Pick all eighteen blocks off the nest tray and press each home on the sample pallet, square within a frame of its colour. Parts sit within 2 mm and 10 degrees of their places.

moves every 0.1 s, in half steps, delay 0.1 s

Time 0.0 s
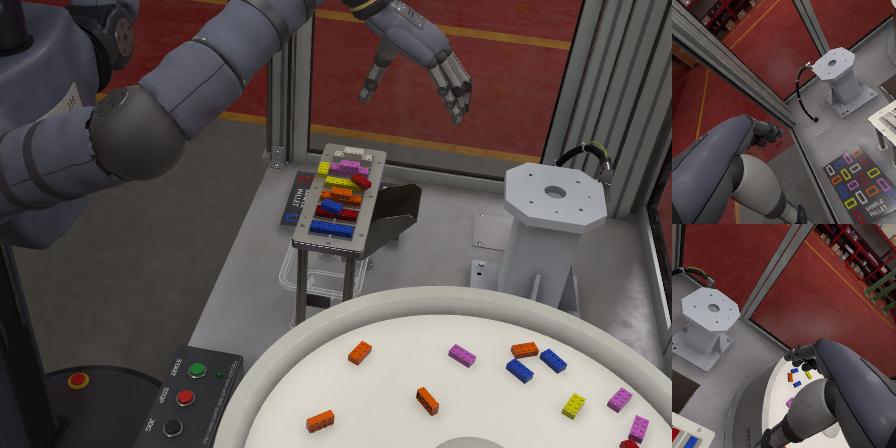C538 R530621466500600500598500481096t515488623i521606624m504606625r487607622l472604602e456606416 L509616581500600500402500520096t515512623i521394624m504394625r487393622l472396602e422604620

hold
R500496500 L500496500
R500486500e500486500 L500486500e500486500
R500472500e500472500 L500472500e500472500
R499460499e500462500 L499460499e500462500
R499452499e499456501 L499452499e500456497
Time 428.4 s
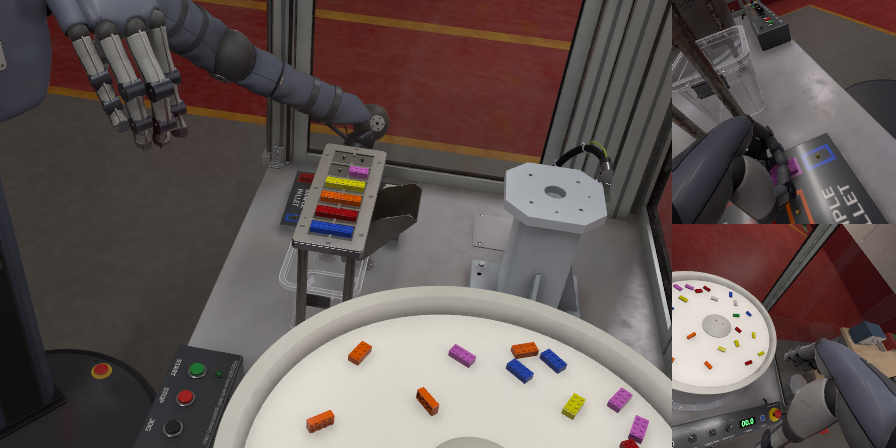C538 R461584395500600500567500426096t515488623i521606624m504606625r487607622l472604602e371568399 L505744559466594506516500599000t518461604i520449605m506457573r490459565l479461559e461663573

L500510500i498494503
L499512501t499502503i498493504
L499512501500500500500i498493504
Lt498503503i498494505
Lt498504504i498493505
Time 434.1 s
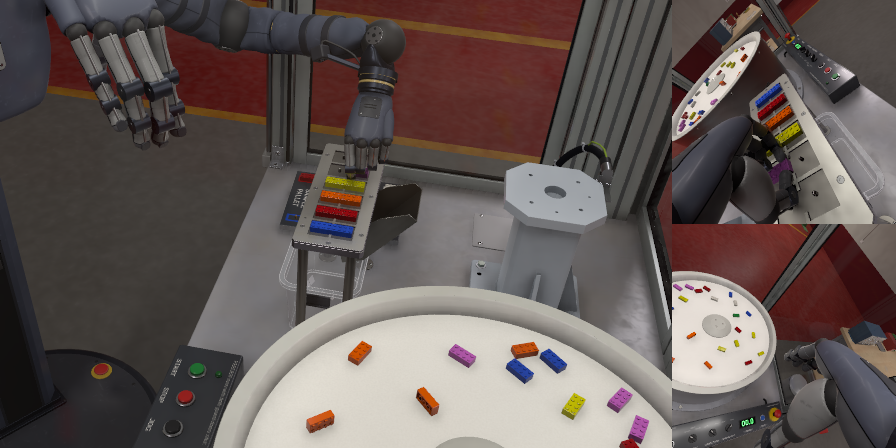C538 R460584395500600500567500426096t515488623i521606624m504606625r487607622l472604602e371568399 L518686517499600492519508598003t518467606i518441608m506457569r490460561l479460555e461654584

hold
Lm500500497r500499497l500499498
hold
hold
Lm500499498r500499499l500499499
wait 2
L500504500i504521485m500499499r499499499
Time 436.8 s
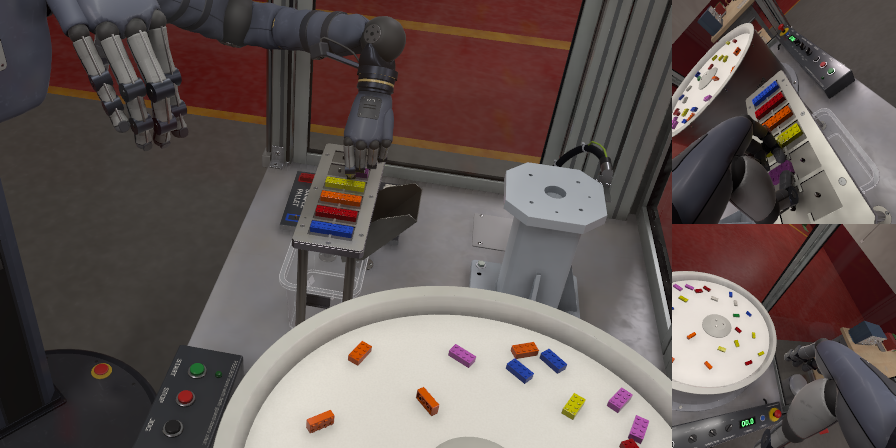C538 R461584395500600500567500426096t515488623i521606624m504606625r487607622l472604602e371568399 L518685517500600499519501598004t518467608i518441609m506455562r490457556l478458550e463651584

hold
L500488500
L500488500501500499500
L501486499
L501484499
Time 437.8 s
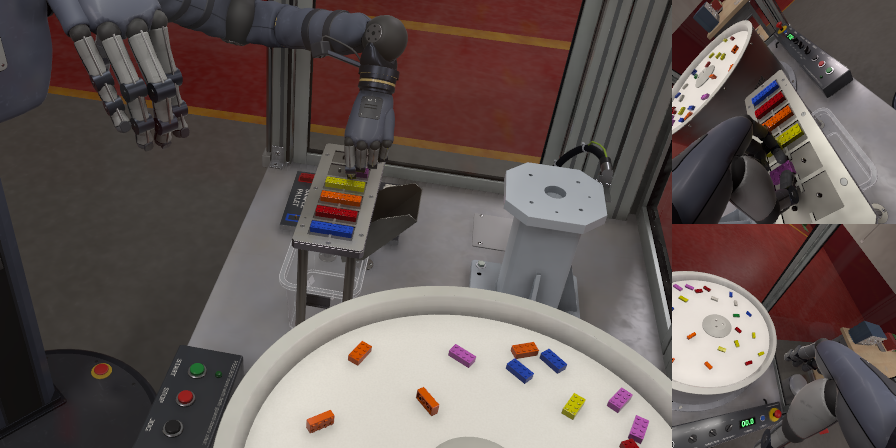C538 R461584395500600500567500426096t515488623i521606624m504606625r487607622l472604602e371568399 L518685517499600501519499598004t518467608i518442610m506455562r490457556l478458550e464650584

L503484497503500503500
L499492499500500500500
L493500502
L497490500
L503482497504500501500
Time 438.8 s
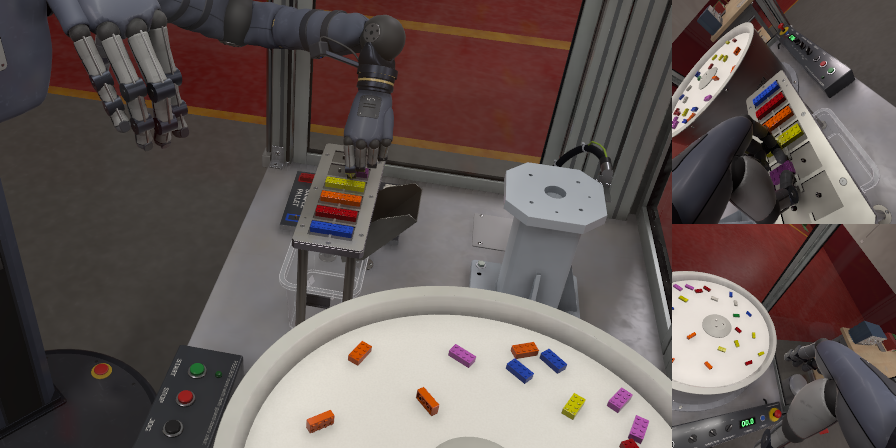C538 R461584395500600500567500426096t515488623i521606624m504606625r487607622l472604602e371568399 L518685517500600500519500598004t518467608i518442610m506455562r490457556l478458550e463651584

L493498502
L497488500
L503478497504500501500
L499488499500500500500
L493498502496500496500
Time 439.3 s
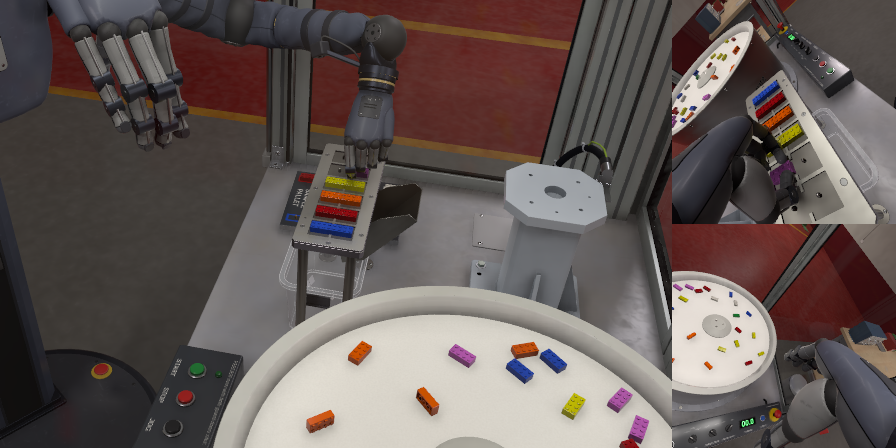C538 R461584395500600500567500426096t515488623i521606624m504606625r487607622l472604602e371568399 L518685517499600502519499598004t518467608i518442610m506455562r490457556l478458550e464650584

L497488500499500499500e500492506
L503478497504500501500
L499488499500500500500
L493498502
L497488500
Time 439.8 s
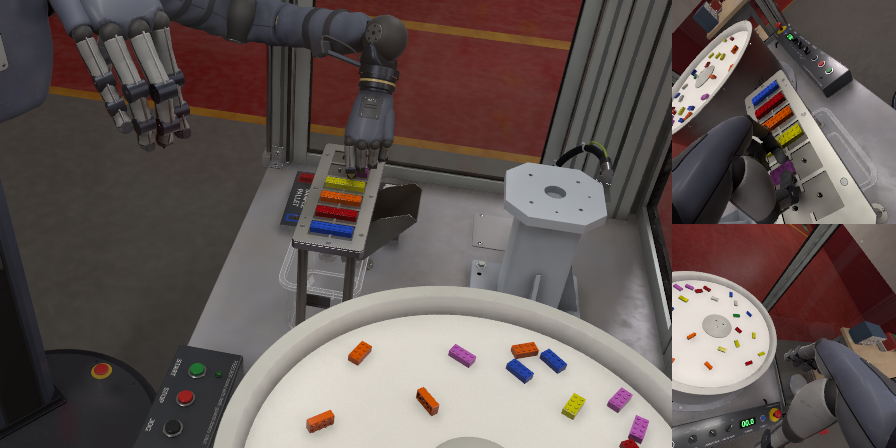C538 R461584395500600500567500426096t515488623i521606624m504606625r487607622l472604602e371568399 L518685517499600501519499598004t518467608i518442610m506455562r490457556l478458550e464650585

L503478497504500501500
L499488499500500500500
L493498502494498497500
L497488500499498499500
L503478497504500501500
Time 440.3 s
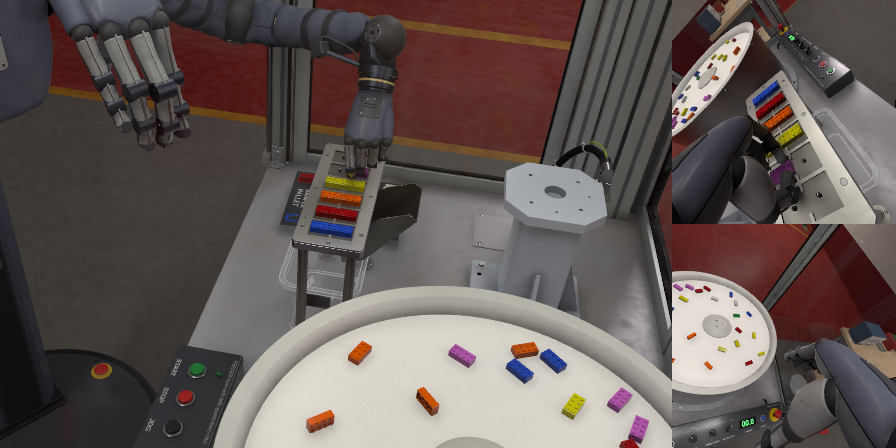C538 R461584395500600500567500426096t515488623i521606624m504606625r487607622l472604602e371568399 L518685517500600499518501598004t518467608i518442610m506455562r490457556l478458550e463650585

L499488499
L493498502496500496500
L497488500499500499500
L503478497504500501500
L499488499500500500500
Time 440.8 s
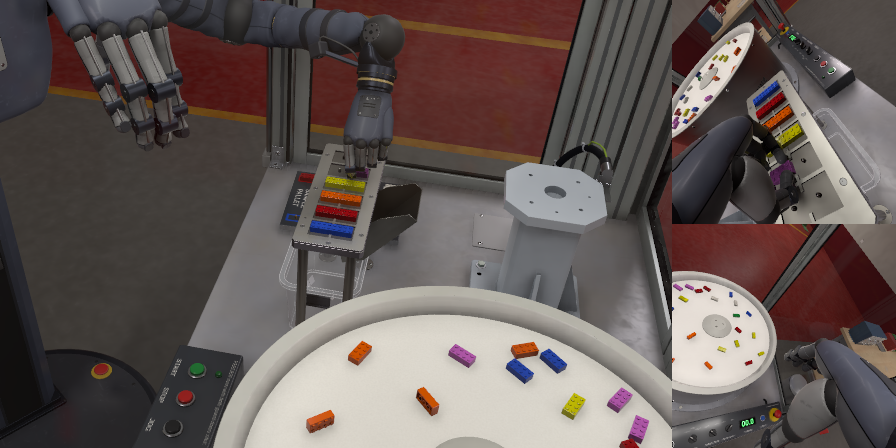C538 R461584395500600500567500426096t515488623i521606624m504606625r487607622l472604602e371568399 L518685517500600500519500598004t518467608i518442610m506455562r490457556l478458550e464650585

L493500502
L497488500
L504476496504500501500
L503482497
L500488500497498497500
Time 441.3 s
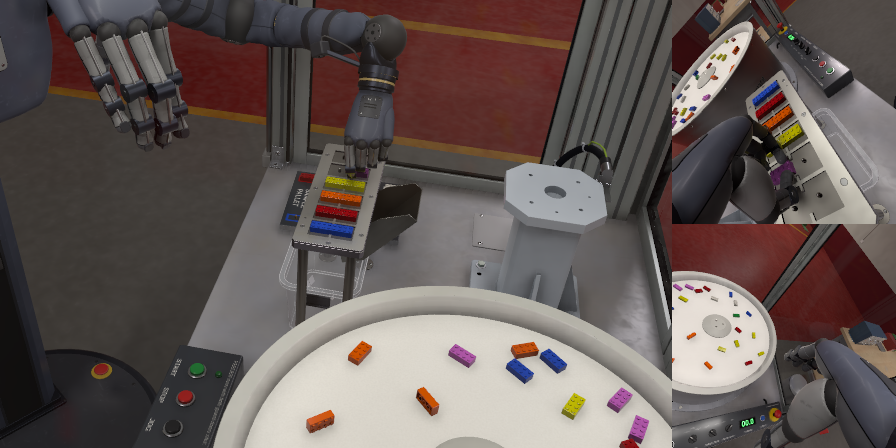C538 R461584395500600500567500426096t515488623i521606624m504606625r487607622l472604602e371568399 L518685517499600502519499598004t518467609i518442610m506455562r490457556l478458550e464649584

hold
L500490500
L500490500500500500500
hold
hold
L496498502499500499500
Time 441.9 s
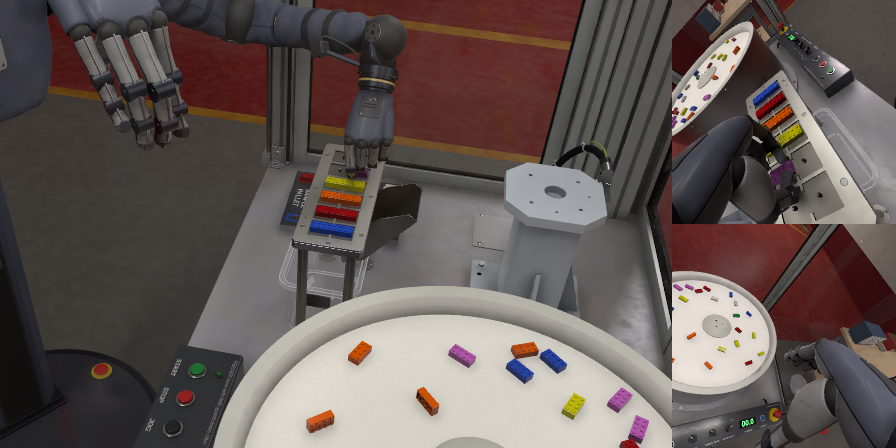C538 R461584395500600500567500426096t515488623i521606624m504606625r487607622l472604602e371568399 L518685517499600501519500598004t518467609i518442610m506455562r490457556l478458550e464650585

L492502503497500497500
L497490500501500501500
L503480497506500503500
L499490499501500501500
L493502502496498496500
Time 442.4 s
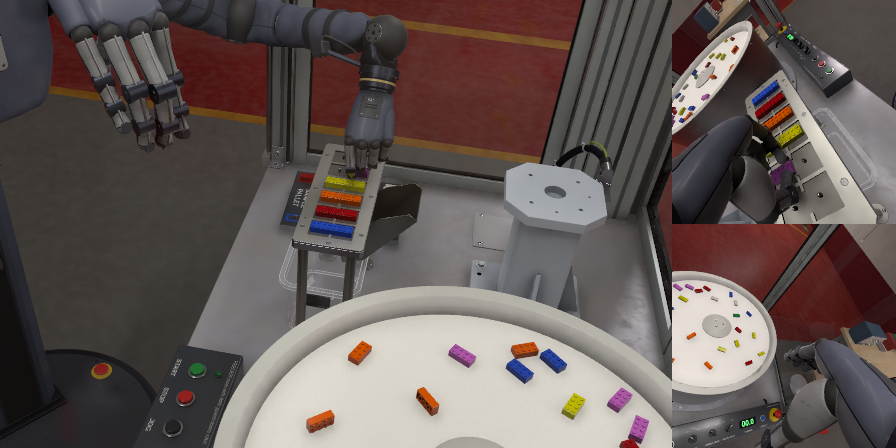C538 R461584395500600500567500426096t515488623i521606624m504606625r487607622l472604602e371568399 L518685517499600502519498598004t519467609i518442610m506455562r490457556l478458550e464649584

L497490500499500499500
L503480497506500503500
L499492499501500501500
L493502502494500497500
L497492500499500499500
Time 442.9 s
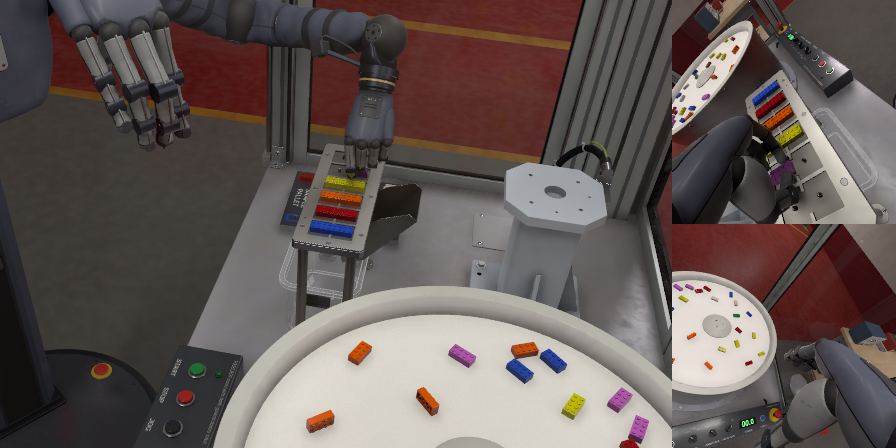C538 R461584395500600500567500426096t515488623i521606624m504606625r487607622l472604602e371568399 L518685517500600500519500598004t518467608i518442611m506455562r490457556l478458550e464650585

L503480497504500501500
L499492499501500501500
L493502502494498497500
L497492500499498499500
L503480497504500501500
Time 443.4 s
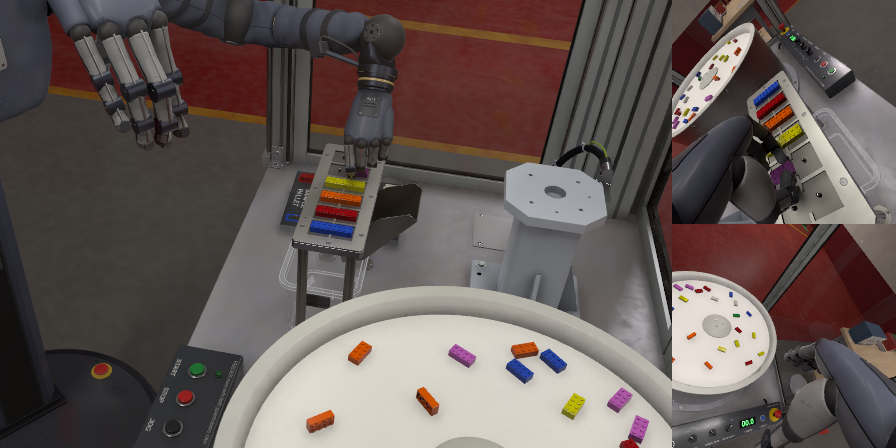C538 R461584395500600500567500426096t515488623i521606624m504606625r487607622l472604602e371568399 L518685517500600499518501598004t518467608i518442611m506455562r490457556l478458550e463650585

L499492499
L493502502496500496500
L497492500499500499500
L503480497504500501500
L499492499501500501500
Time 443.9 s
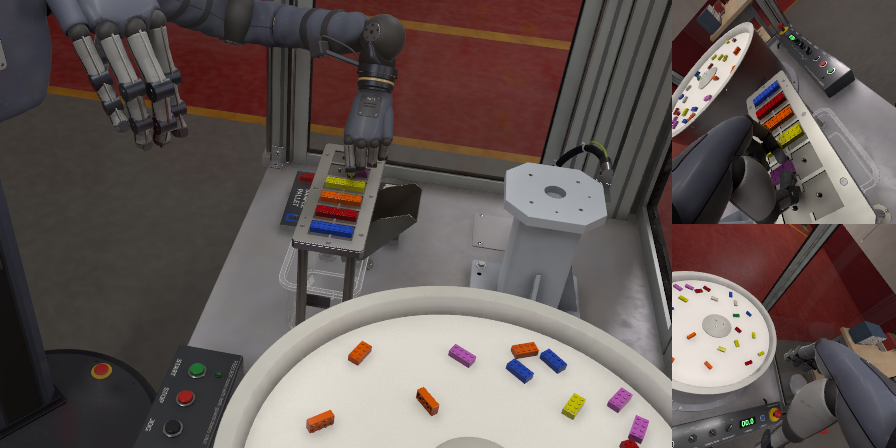C538 R461584395500600500567500426096t515488623i521606624m504606625r487607622l472604602e371568399 L518684517499600501519499598004t518467608i518442611m506455562r490457556l478458550e464650585

L493502502494500497500
L497492500499500499500
L503480497506500503500
L499492499501500501500
L493502502496498496500
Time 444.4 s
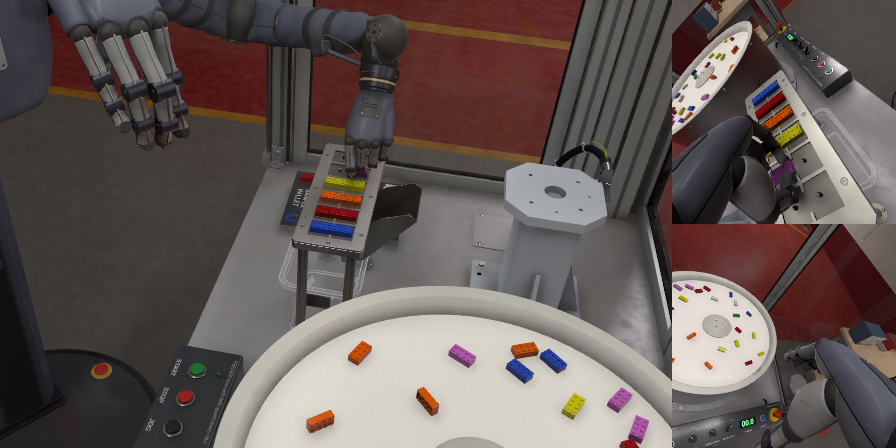C538 R461584395500600500567500426096t515488623i521606624m504606625r487607622l472604602e371568399 L518684517498600502519498598003t519467608i518442611m506455562r490457556l478458550e465649584

L497492500499498499500
L503482497504500501500
L499492499500500500500
L493502502496500496500
L497492500499500499500
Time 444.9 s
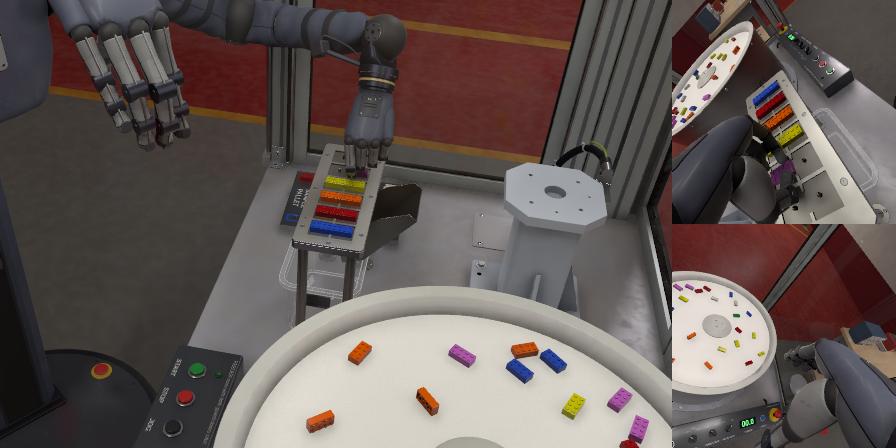C538 R461584395500600500567500426096t515488623i521606624m504606625r487607622l472604602e371568399 L518684517500600500519500598003t518467608i518442611m506455562r490457556l478458550e464650585

L503482497506500503500
L499492499501500501500
L493502502494500497500
L497492500499500499500
L503482497506500503500
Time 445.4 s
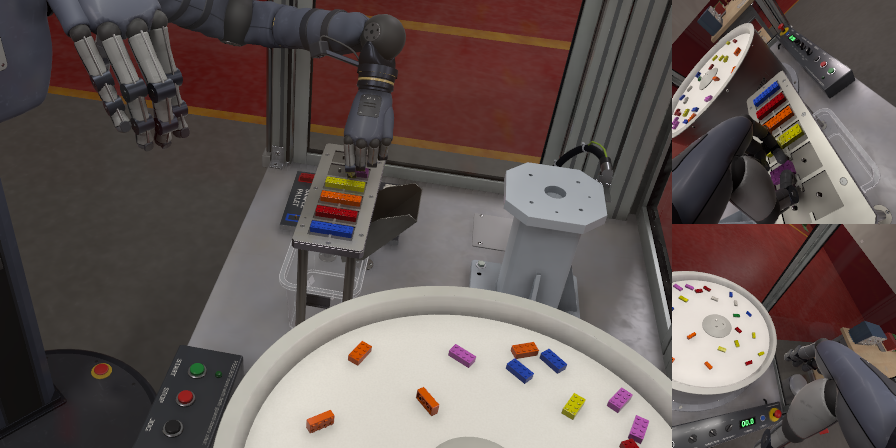C538 R461584395500600500567500426096t515488623i521606624m504606625r487607622l472604602e371568399 L518684517500600499519501598003t518467608i518441611m506455562r490457556l478458550e463651585

L499492499501500501500
L493502502496498496500e486504509
L497492500499498499500
L503482497504500501500
L499492499500500500500
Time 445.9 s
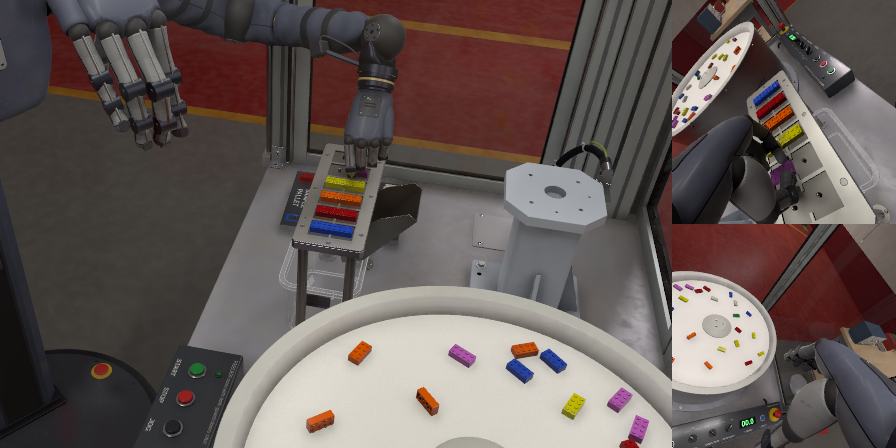C538 R461584395500600500567500426096t515488623i521606624m504606625r487607622l472604602e371568399 L518684517499600501519499598003t518467608i518442611m506455562r490457556l478458550e464649585

L493502502496500496500
L497492500499500499500
L503482497506500503500
L499492499501500501500
L493502502496500496500
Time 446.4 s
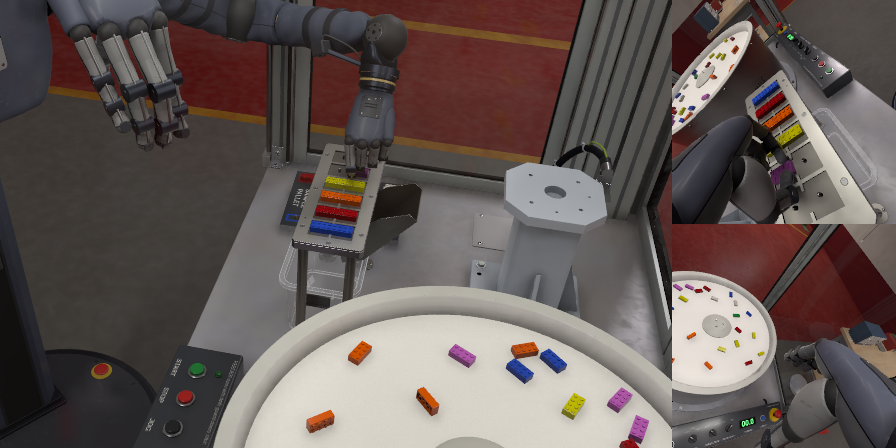C538 R461584395500600500567500426096t515488623i521606624m504606625r487607622l472604602e371568399 L518684517499600502519498598003t519467608i518442611m506455562r490457556l478458550e465649585

L497492500499498499500
L503482497504500501500
L499492499501500501500
L493502502494500497500
L497492500499500499500
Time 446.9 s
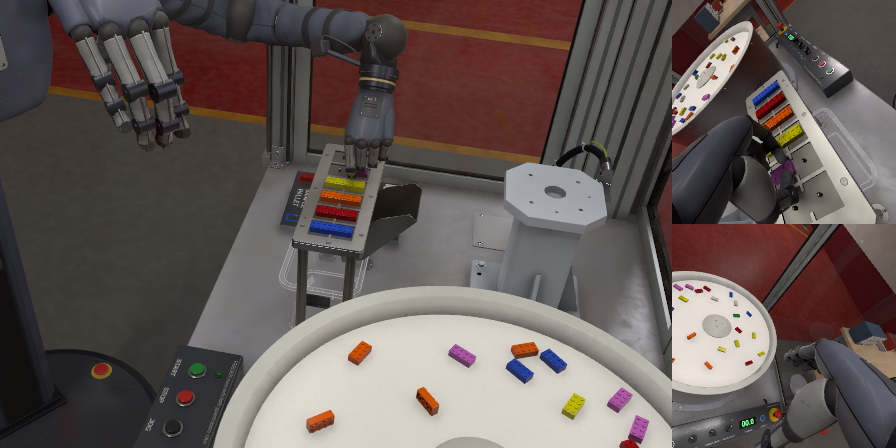C538 R461584395500600500567500426096t515488623i521606624m504606625r487607622l472604602e371568399 L518684517499600500519500598003t518467608i518442611m506455562r490457556l478458550e464649585

L503482497504500501500
L499492499
L493502502496498496500
L497492500499498499500
L503480497504500501500
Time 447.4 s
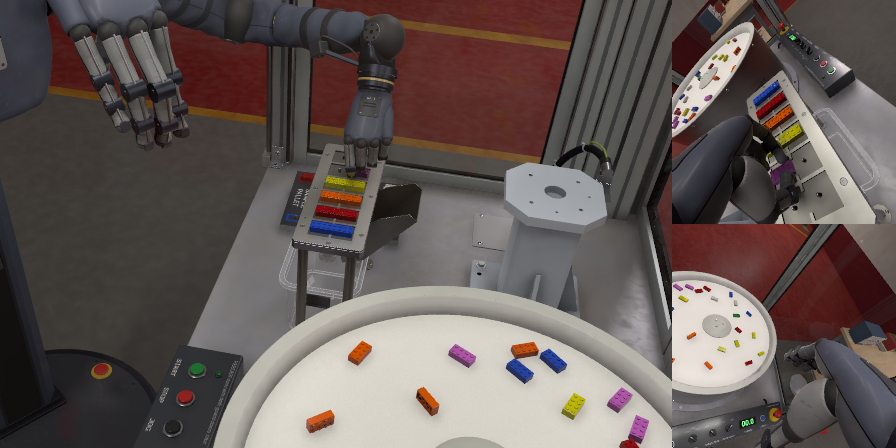C538 R461584395500600500567500426096t515488623i521606624m504606625r487607622l472604602e371568399 L518684517501600499518501598003t518467608i518441611m506455562r490457556l478458550e463650585

L499492499501500501500
L493502502494500497500
L497492500499500499500
L503482497504500501500
L499492499501500501500
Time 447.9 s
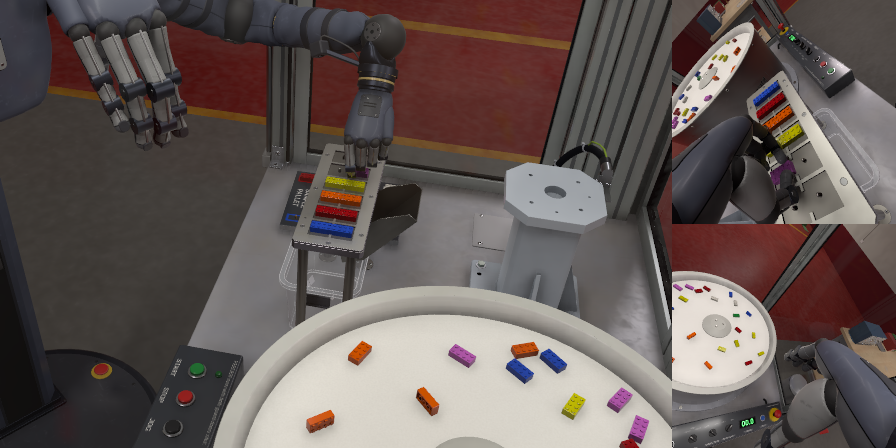C538 R461584395500600500567500426096t515488623i521606624m504606625r487607622l472604602e371568399 L518684517499600501519499598003t519467608i518442611m506455562r490457556l478458550e464650585

L493502502496500496500
L497492500499500499500
L503482497506500503500
L499492499501500501500
L493502502496498496500
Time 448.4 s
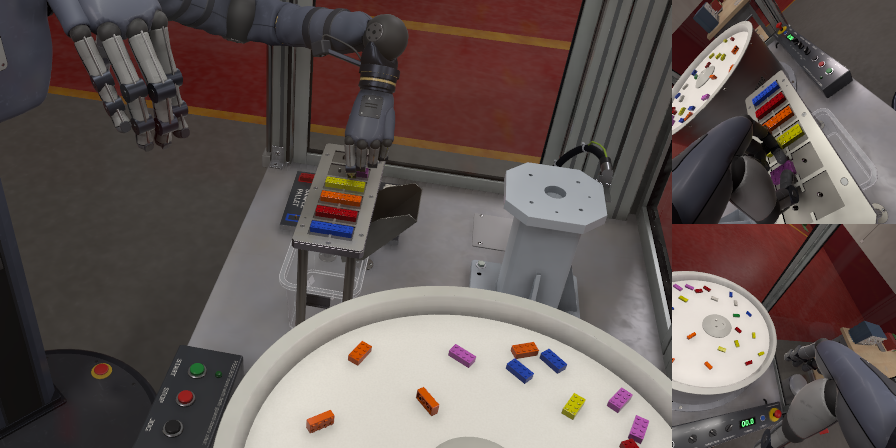C538 R461584395500600500567500426096t515488623i521606624m504606625r487607622l472604602e371568399 L518684517498600502519498598003t519467608i518442611m506455562r490457556l478458550e465649585

L497492500499498499500
L503482497504500501500
L499492499501500501500
L493502502496500496500
L497492500499500499500
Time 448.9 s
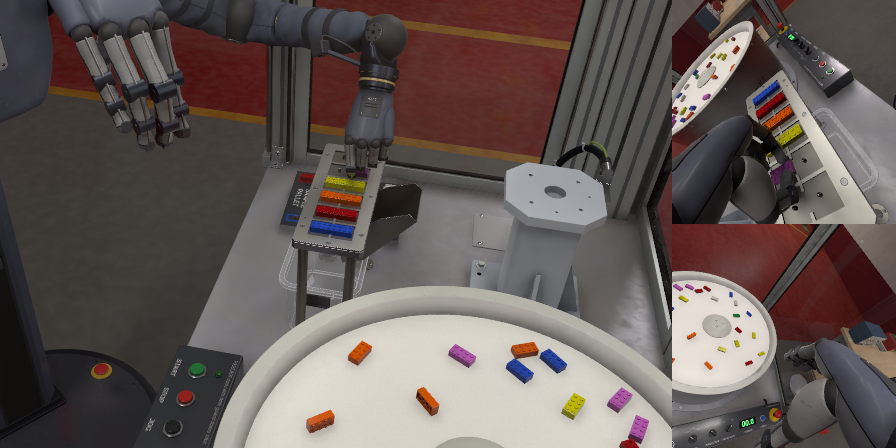C538 R461584395500600500567500426096t515488623i521606624m504606625r487607622l472604602e371568399 L518684517499600500518500598003t518467608i518442611m506455562r490457556l478458550e464649585

L503482497504500501500
L499492499501500501500
L493502502496500496500
L497492500499500499500
L504480496506500503500
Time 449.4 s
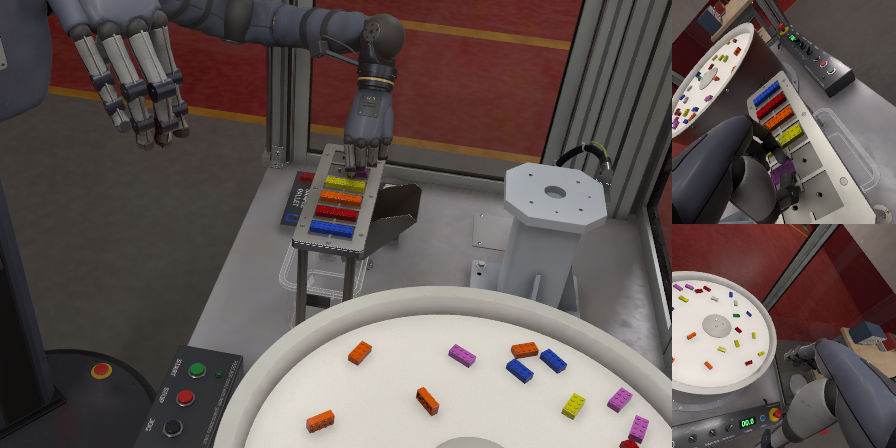C538 R461584395500600500567500426096t515488623i521606624m504606625r487607622l472604602e371568399 L518684517501600499519501598003t518467608i518441611m506455562r490457556l478458550e463650585

L503484497503500503500
L499490499497498497500
L499492499
hold
hold
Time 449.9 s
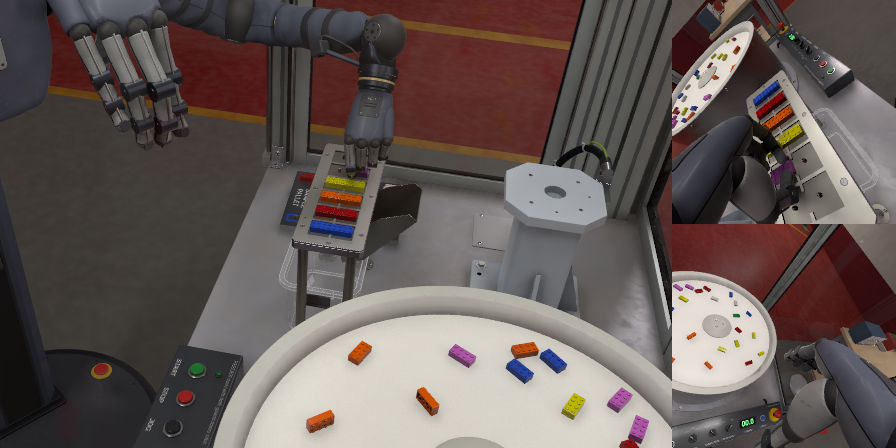C538 R461584395500600500567500426096t515488623i521606624m504606625r487607622l472604602e371568399 L518684517500600501519499598003t519467608i518442611m506455562r490457556l478458550e464650585

hold
L494500500499500499500
L492502503496500499500
L499490499501500501500
L504480496506500503500
L499490499500500500500
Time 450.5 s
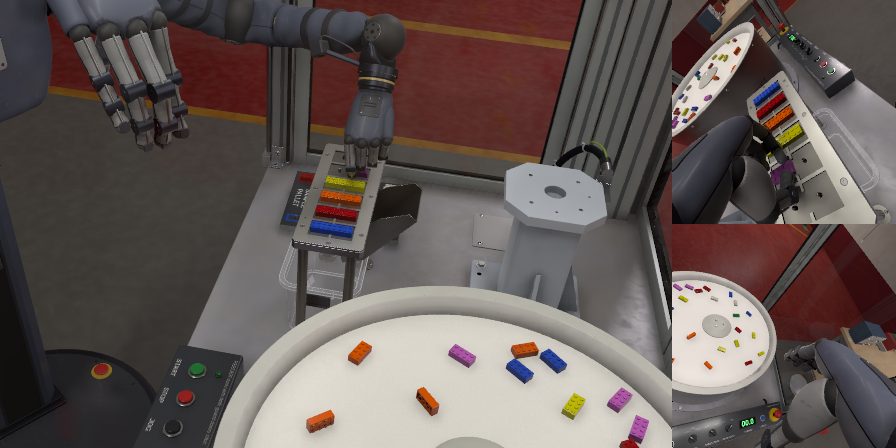C538 R461584395500600500567500426096t515488623i521606624m504606625r487607622l472604602e371568399 L518684517499600501519499598003t519467608i518442611m506455562r490457556l478458550e464650585

L493502502
L497492500
L503480497504500501500
L499490499501500501500
L493502502496500496500
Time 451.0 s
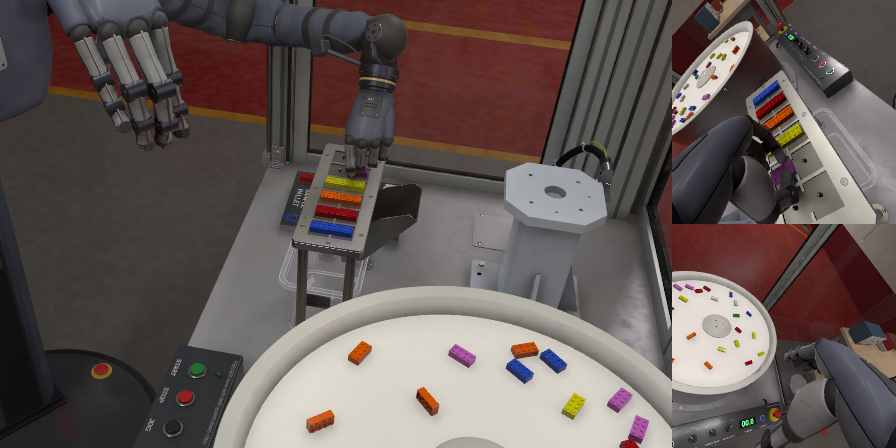C538 R461584395500600500567500426096t515488623i521606624m504606625r487607622l472604602e371568399 L518684517499600502519499598003t519467608i518442611m506455562r490457556l478458550e464649584

L497492500499500499500
L503480497506500503500
L499490499501500501500
L493502502496498496500
L497492500499498499500
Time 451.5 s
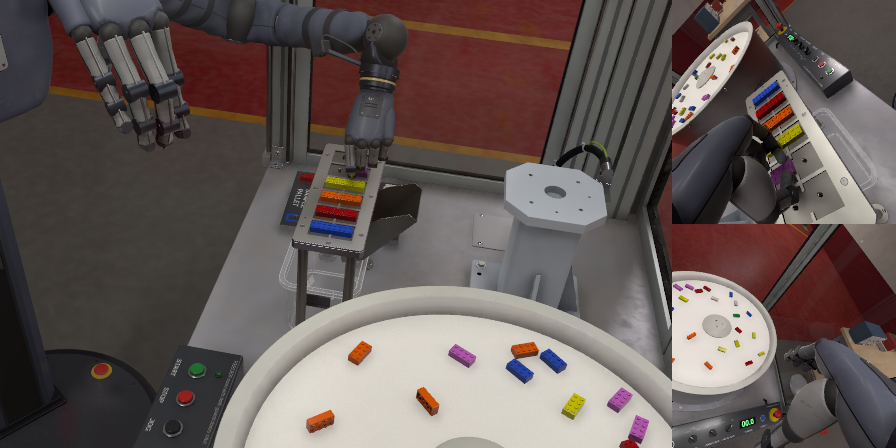C538 R461584395500600500567500426096t515488623i521606624m504606625r487607622l472604602e371568399 L518684517499600500519500598003t519467608i518442611m506455562r490457556l478458550e464649585

L503480497504500501500e517480502
L499492499500500500500
L493502502496500496500
L497492500499500499500
L503480497506500503500
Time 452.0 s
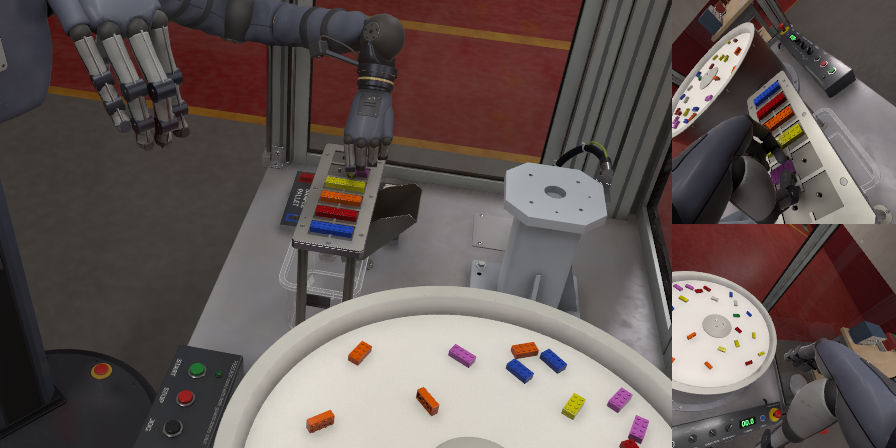C538 R461584395500600500567500426096t515488623i521606624m504606625r487607622l472604602e371568399 L518684517501600499519500598003t518467608i518441611m506455562r490457556l478458550e463650585

L499492499501500501500
L493502502494500497500
L492502503500500500500t502484491i504516489
L505484497504500501500
L505490497t499501503i500500502m500502512r500503510l501503509
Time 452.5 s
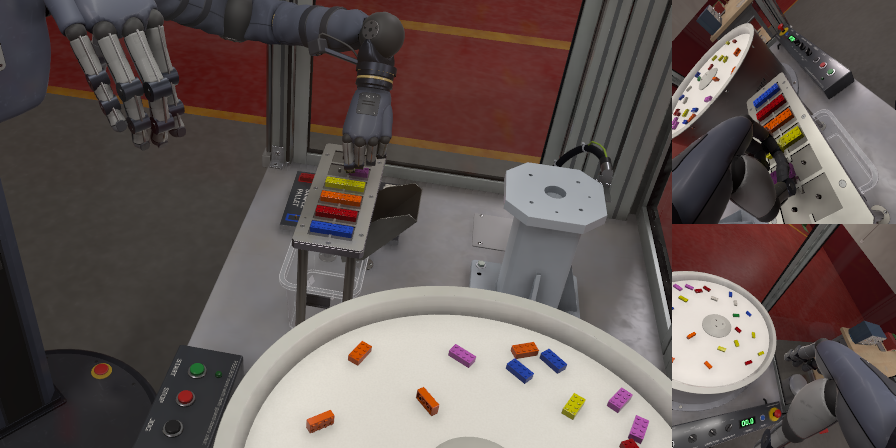C538 R460583395500600500567500426096t515488623i521606624m504606625r487607622l472604602e371568399 L518683517500600501519499598000t519458603i519449606m506455562r490457556l478458550e464649585

Lt499499503
Lt500498499i501504498m500500508r500502507
Lt501488493i503514491m500499499r500500499l500499500
L499492501497500500500t502487491i503515489m500500498r500500498l500500498
L499474504489500501500t500494496i501506494l500500499
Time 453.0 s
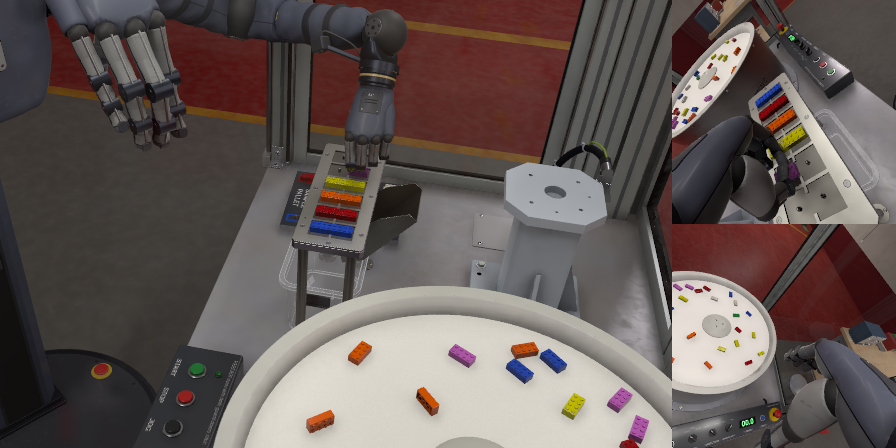C538 R461584395500600500567500426096t515488623i521606624m504606625r487607622l472604602e371569399 L518682516499600501519499598000t518458605i519449608m507456572r490460564l479461558e465648585

L499462507482500502500t500506501i500493499m500500502r500500501l500500501
R500500500 L499474507487500502500t499513501i498486500r500500502
Lt499514503i498487501m500500502r500500502l500500502
hold
Lt500503500r500500501
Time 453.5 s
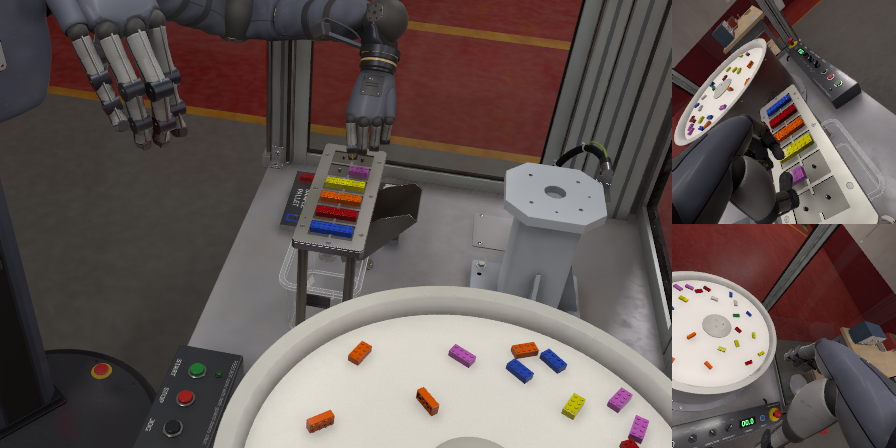C538 R461584395500600500567500426096t515488623i521606624m504606625r487607622l472604602e371569399 L518677517498600492519508598009t517470607i518435608m507456574r490460565l478461559e463649586

hold
hold
L500512497
L500532497499500499500
L500540497t500499500i500501500
L501534499
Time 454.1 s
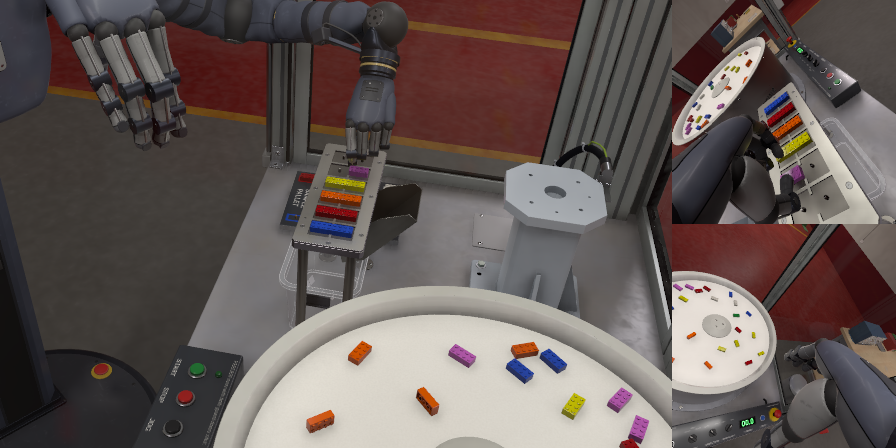C538 R461584395500600500567500426096t515488623i521606624m504606625r487607622l472604602e371569399 L518680517499600492519508598011t517472606i517434608m507457574r490460566l478461560e463651585

L500526500
L500520500
L500514500
L500506500
hold
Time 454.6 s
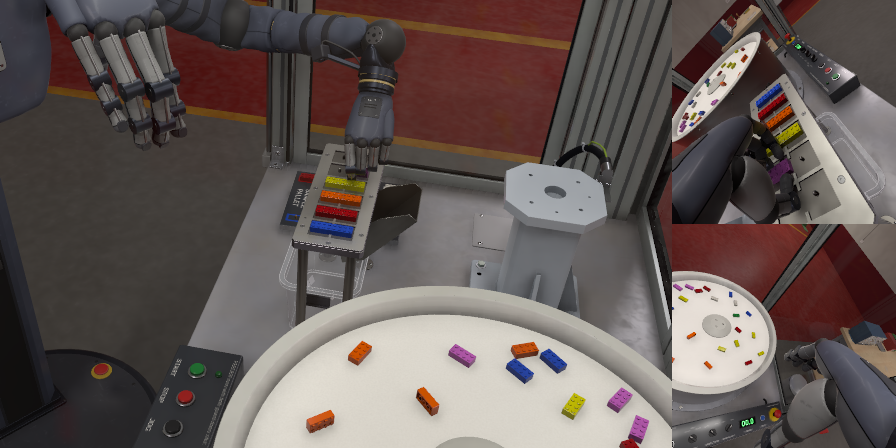C538 R460584395500600500567500426096t515488623i521606624m504606625r487607622l472604602e371569399 L518686517499600491519509598010t517471606i518435608m507457574r490460566l478461560e462653584

hold
Lt500496500i500505500
hold
Lt500496500i501505500
Lt499500500i501505500
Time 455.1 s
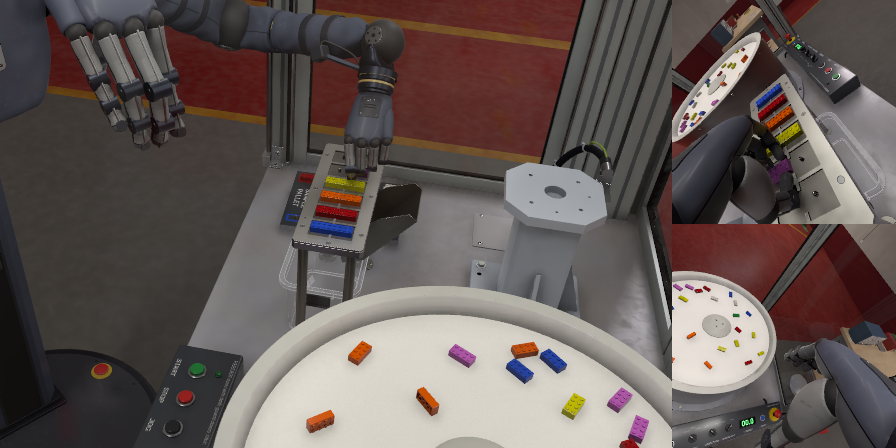C538 R460584395500600500567500426096t515488623i521606624m504606625r487607622l472604602e371569399 L518686517499600491519509598006t518469607i518439608m507457574r490460566l478461560e461653584

Lt500497498i501504498r500500499l501500499
Lt501489494i502511494m500500497r500500497l501499498
Lt502481489i503517489l501500497
Lt503480488i504518488m500500497r500500497l501500497
Lt503478487i504520487m500500497r500500497
Lm500500497r500500497l500500498
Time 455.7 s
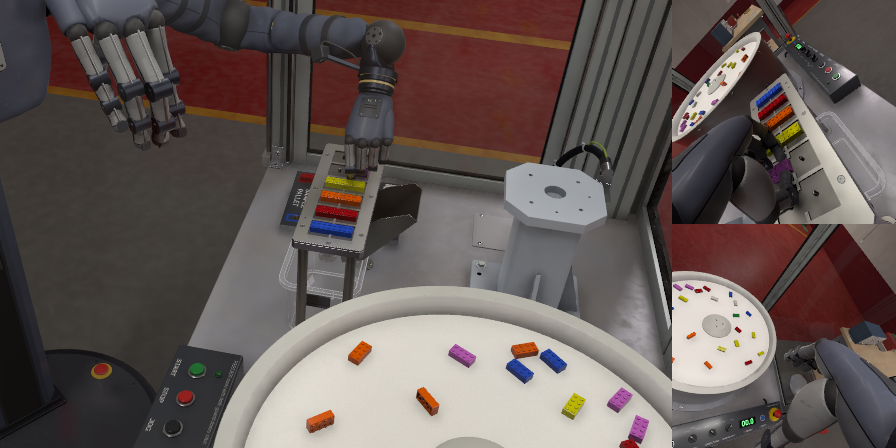C538 R460584395500600500567500426096t515488623i521606624m504606625r487607622l472604602e371569399 L518686517499600491519509598004t518467606i519441607m507457571r490460563l479461556e461653584

Lm500500497r500500497l500500498
Lm500500497l500500498
Lm500500497r500499497l500499498
hold
Lm500499497r500499498l500499498
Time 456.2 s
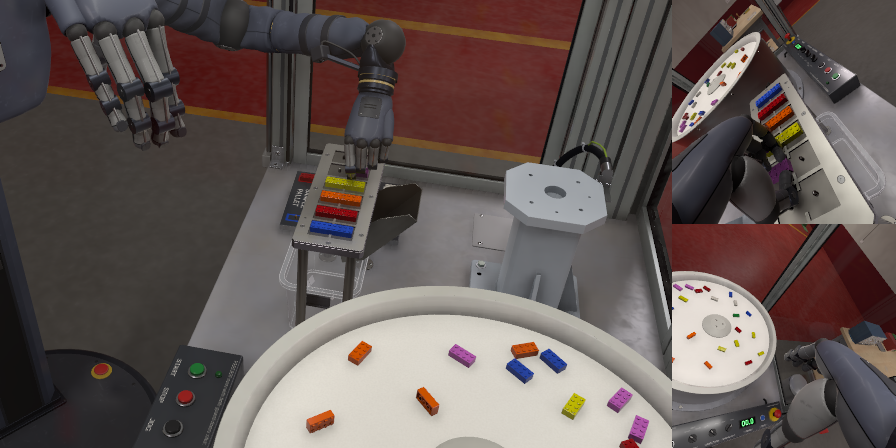C538 R460584395500600500567500426096t515488623i521606624m504606625r487607622l472604602e371569399 L518686517499600491519509598003t518467607i518441608m507456566r490460558l479460553e461653584

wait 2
Lr499499499l500499499
hold
L500502500
Lr500498499
L500500500
hold
L500498500
Lt502483490i503517490m500499499l500499500
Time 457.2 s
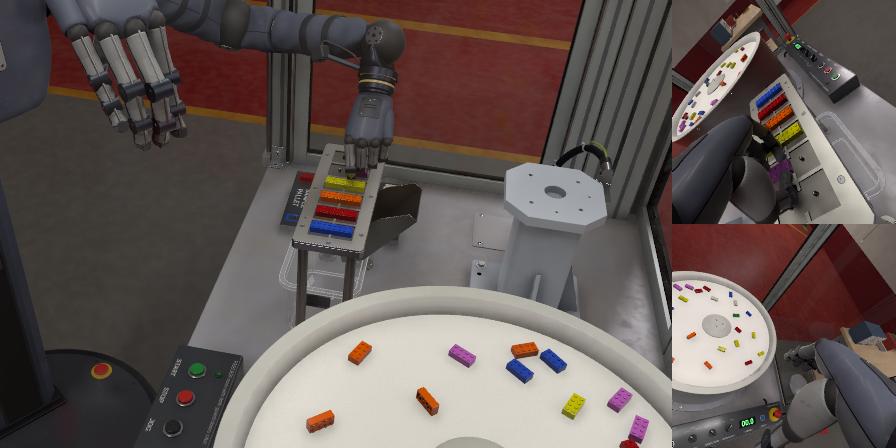C538 R461584395500600500567500426096t515488623i521606624m504606625r487607622l472604602e371569399 L518686517499600492519508598004t518467607i518441608m507455563r490457556l478459551e462653584

L500496500503500500500t502487493i503513493m500499498r500499499l500499499
Lt501490494i501510494r500500499
L497496500504500498500t501488493i499511493m499500500
Lt501486492i498514491m500500501l501500501
L500496500503500500500t501487493i502512493
